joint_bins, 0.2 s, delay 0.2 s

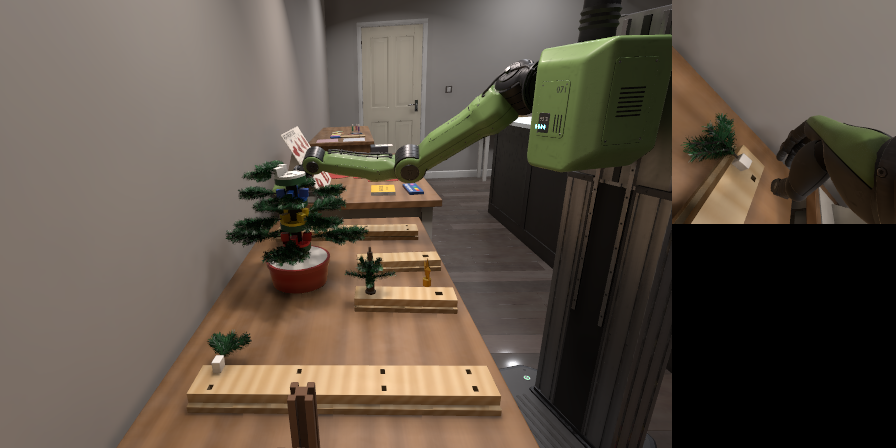R joints 42 31 53 -57 -1, 646 -546 815, -5 -40 -91, 94 -33 9, 26, tips 15 26 125, 24 67 125, 6 67 125, -10 41 66. Torso joints 626. Base. Camera 721 674 1170, -19 -93 -32, -98 21 -5

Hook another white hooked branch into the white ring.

129 126 126 127 127 69 128 128 128 128 128 128 128 128 128 128 128 128 128 128 128 128
